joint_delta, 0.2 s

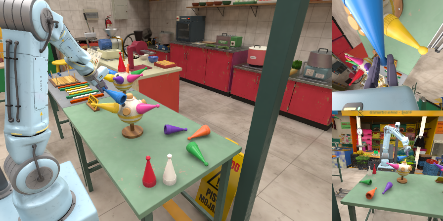R joints -10 11 43 117 -51 42 -34, 407 311 1093, 46 15 -87, -85 -18 -49, 16. Torso joints 509. Camera 94 -589 1421, 55 71 -44, 79 -62 -1

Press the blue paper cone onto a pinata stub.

R419573489394455577550484
